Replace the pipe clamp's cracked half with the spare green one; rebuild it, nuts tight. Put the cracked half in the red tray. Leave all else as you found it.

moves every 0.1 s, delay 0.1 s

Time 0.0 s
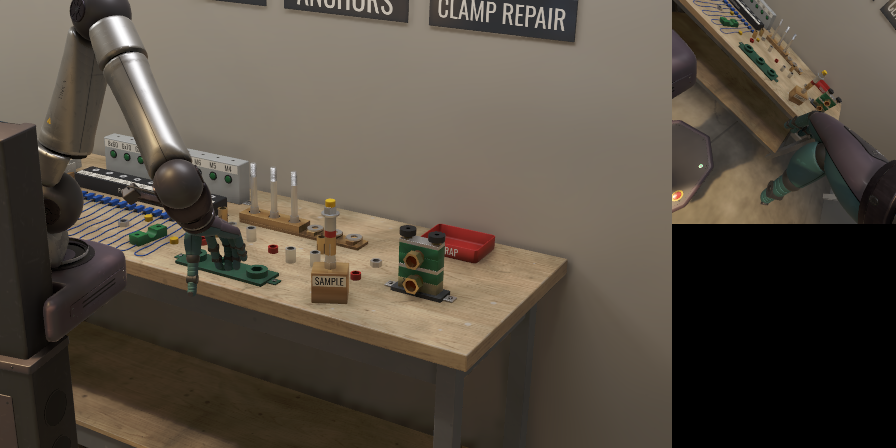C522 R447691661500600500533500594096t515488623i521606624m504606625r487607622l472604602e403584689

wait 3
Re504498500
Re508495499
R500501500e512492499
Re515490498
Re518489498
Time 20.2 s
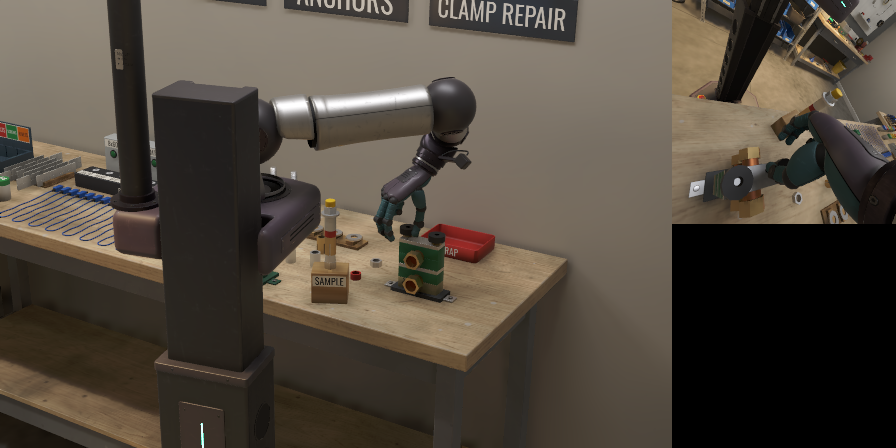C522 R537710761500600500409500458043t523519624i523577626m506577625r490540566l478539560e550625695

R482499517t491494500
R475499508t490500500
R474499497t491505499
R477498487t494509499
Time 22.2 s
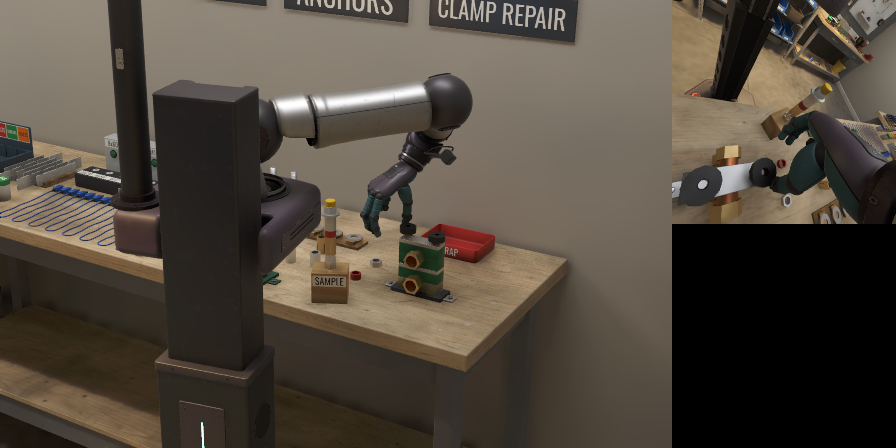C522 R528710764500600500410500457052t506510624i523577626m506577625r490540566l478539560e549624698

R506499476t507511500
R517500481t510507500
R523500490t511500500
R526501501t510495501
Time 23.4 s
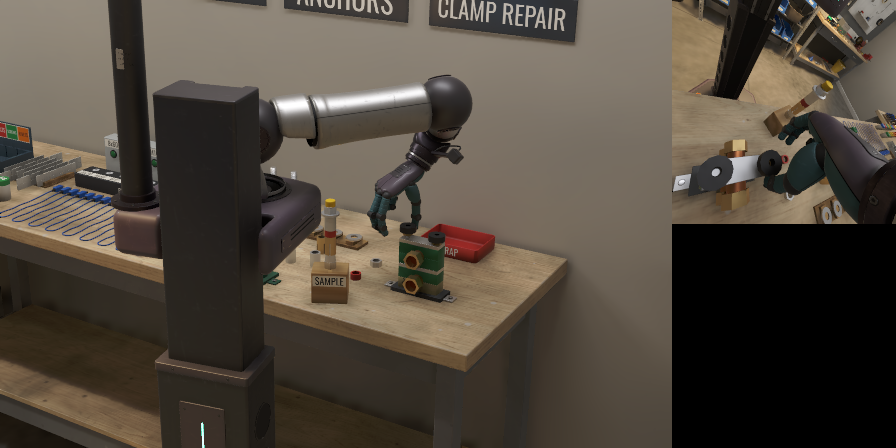C522 R532710766500600500409500458057t515504625i523577626m506577625r490540566l478539560e549625700

R481498482t498512500
R483498481t503513500
R488499493t507511500
R496499512t507507500
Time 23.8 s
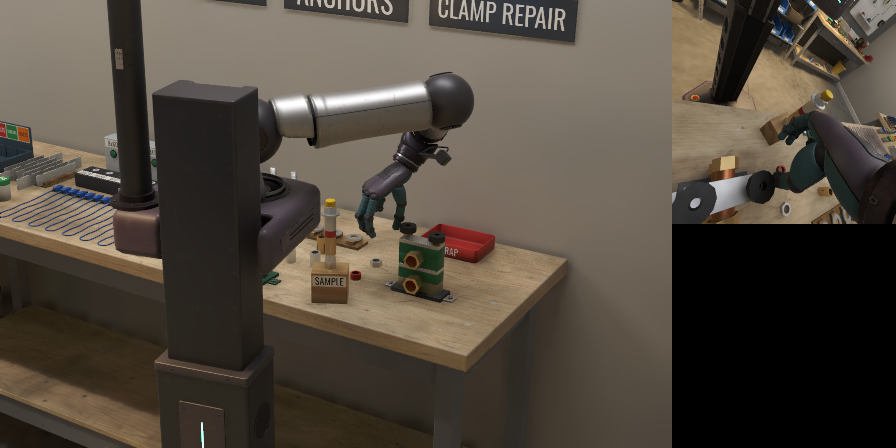C522 R526709762500600500410500457045t510517624i523577626m506577625r490540566l478539560e549623697

R508499525t504500500
R523498527t502497500
R533498514
R538498496t500498500
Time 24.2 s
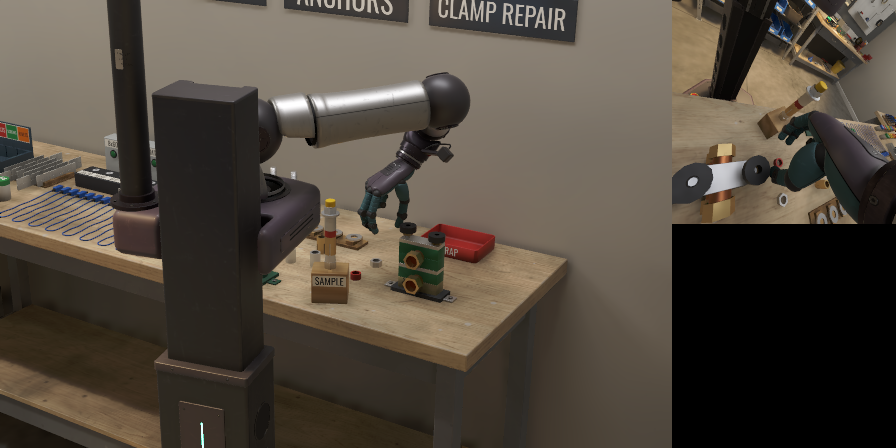C522 R531709769500600500410500457044t515518624i523577626m506577625r490540566l478539560e548625703

R532498486
R521498487
hold
hold
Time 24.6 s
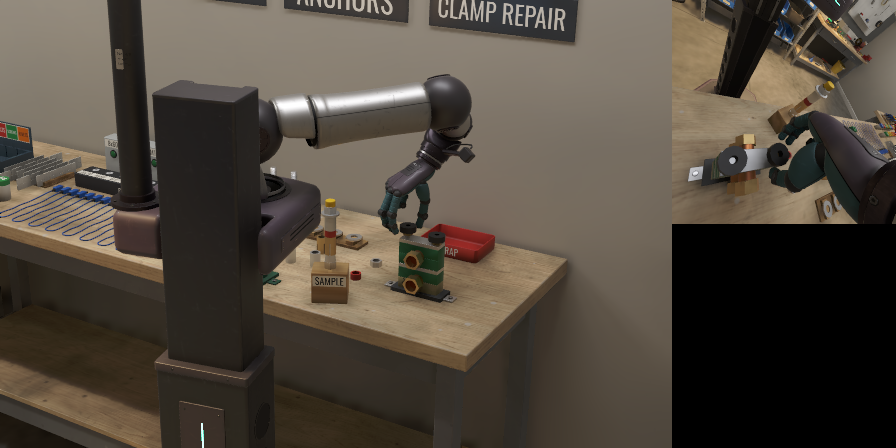C522 R539709766500600500410500457045t515517624i523577626m506577625r490540566l478539560e549625701

hold
hold
Rt500504500i500495500m500495500
R499499499500499500500
Rt500504500i500494500m500495500
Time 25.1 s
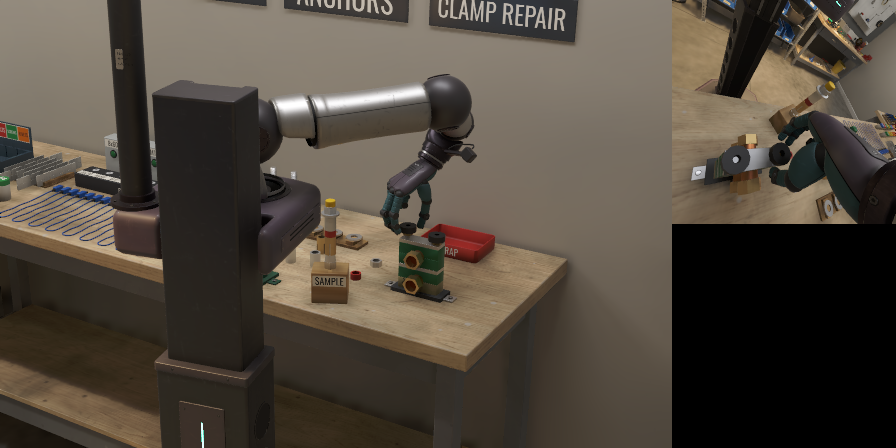C522 R540709765500600500410500457040t515519624i523575626m506574625r490540566l478539560e549625700

R499500499500498500500t500503500i500494500m500495500
R499500499500493500500t500503500m500495500
R499500499500486500500t500503500
R499499499500474500500t500503500m501500500e495503517
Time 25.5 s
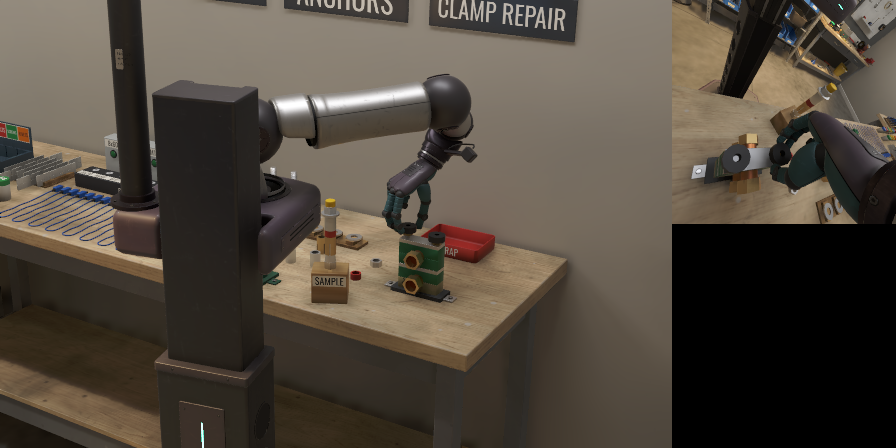C522 R540709765500600500413500452031t515522624i524569626m506568625r490540566l478539560e548625702

R499499499500462500500t500507499i500495499m500496499
R499499499500449500500t502524493i499486496m499488495r500500498l501501498
R499499500500439499500t504537485i498479493m499481492r500500497
R499499500500433499500t503533487i497482494m500484493r500500497l501501497
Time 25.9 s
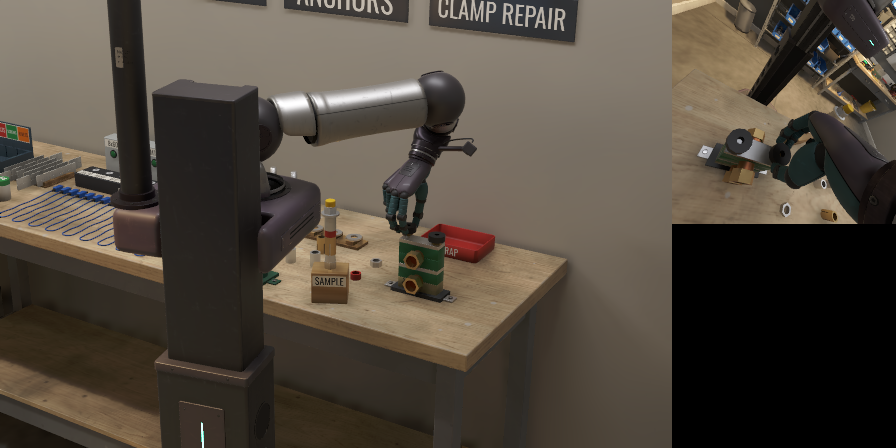C522 R540709765500600501438500421027t515525624i524567625m506567625r490540565l479539559e547625707

R499498499500430499500t503530490m500485495r500500497
R500498499500429500500t502525492i497485496m500488496r500500497l501500498
R500499499499429500500t501519495i499488497m500491497r500500497l500500498
R500499500499429500500t501514497i499491498m500494498r500500497l500500498e496476498
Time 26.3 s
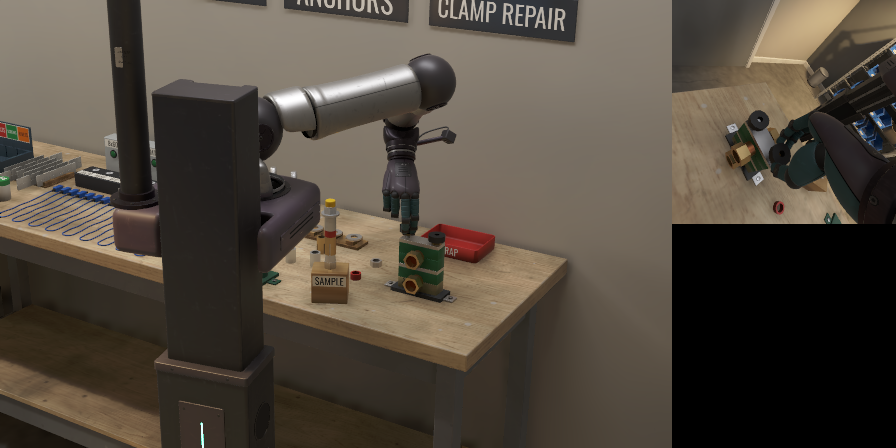C522 R540709765500600501509501400026t515525624i523567626m506566625r490540561l479540556e543619714

R500499500499429500500t501510498i499493499m500495499l500500498
R499499500500428500500t500507499i499495499m500497499r500501497l500501498
R499499500500428500500t500506499i499496499m500498499r500501498l500501498
R499499500500428499500t501504499i500497499r500502499e503471470
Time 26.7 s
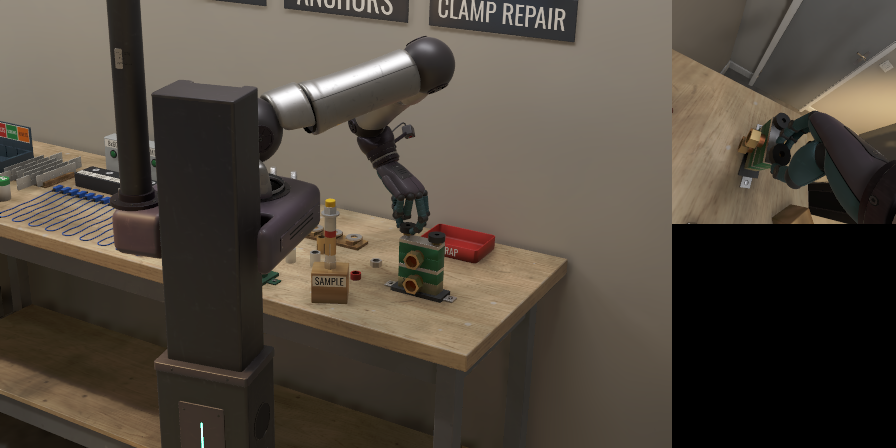C522 R540709765499600500583501444028t515523624i524567626m506567625r490541558l478541552e542608710

R499499500500429499500t501504499m500499500r500501501l500500501
R498499499500429499500r500500502e505475456
R498499499500429500500t501509498i499496499m500497499l501500502
R498499499500429500500t501515497i499494498m500495498l501500500e503478446
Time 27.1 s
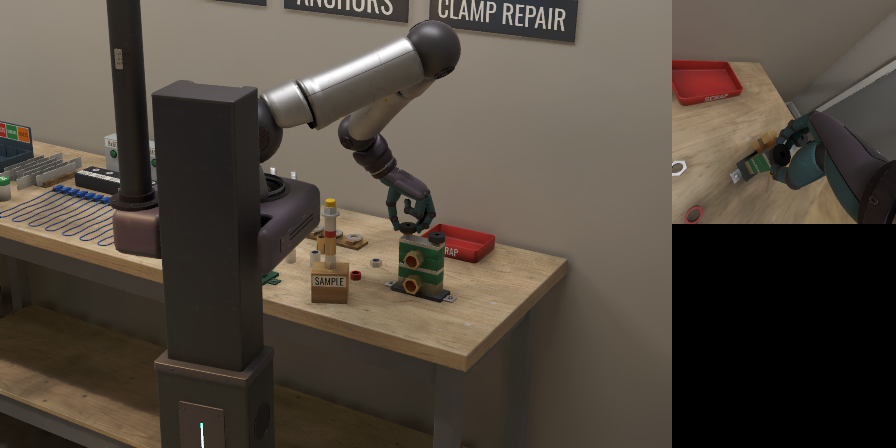C522 R540709766500600500598500518029t515523624i524566626m506567625r490541559l478541554e544600698

R498499499500428500500t501517496i499492498m500494498r499501498l500501499
R498499499500428500500t501517496m500493498l500501498
R498499498501428500500t502518496i499491498
R498499498501429500500r500501498l500500499
